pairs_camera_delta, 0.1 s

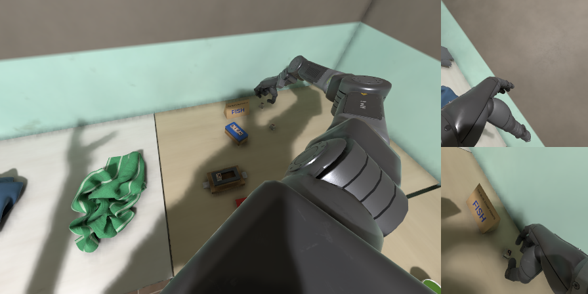R 207 -222 865, -3 61 79, -75 -54 39, 19, tips 17 23 106, 17 70 107, 7 44 74, -10 40 66, -22 39 60. L -472 56 85, 35 -79 51, 93 35 -11, 96, tips 15 12 123, 21 -106 124, 4 -106 125, -13 -107 122, -28 -104 102. Base. Head -46 52. Camera 1392, 2 -61 -80

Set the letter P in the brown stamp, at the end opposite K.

R: position x=-2 y=+4 z=+9 rotation rx=+0.0 ry=+0.5 rz=-0.1 grip=-2 thumb thumb_x=+0 thumb_y=+2 thumb_z=+0 index index_x=+0 index_y=+0 index_z=+0 middle middle_x=+0 middle_y=+0 middle_z=+0 little little_x=+0 little_y=+0 little_z=-1 | L: position x=+0 y=+0 z=+0 rotation rx=+0.1 ry=+0.0 rz=+0.0 | base forward=+0 left=+0 turn_left=+0.0
